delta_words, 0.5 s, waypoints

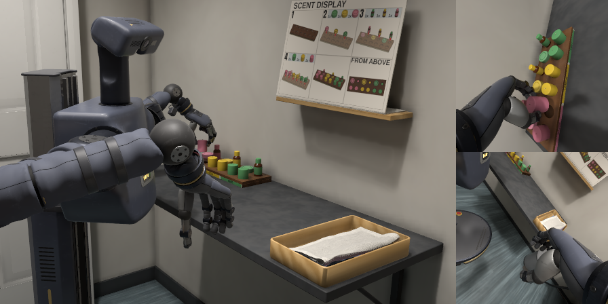R -49 369 876, 0 100 0, 48 0 88, 62, tips 15 9 125, 21 85 125, 4 85 126, -13 86 122, -27 88 109. L -95 430 1918, 3 96 29, -99 0 12, 32, tips 16 -25 124, 24 -72 126, 6 -71 125, -10 -43 56, -22 -42 51. Base. Camera 1342, 0 24 97, 100 -1 0

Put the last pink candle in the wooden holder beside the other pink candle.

R right 0 tipaway 0 open 1t500500500i500500500m500500500r500500500l500500500 L left 7 up 1 away 10 ccw 1 close 15t501488497i499506499m500506498r500500500l501501501 B500500500
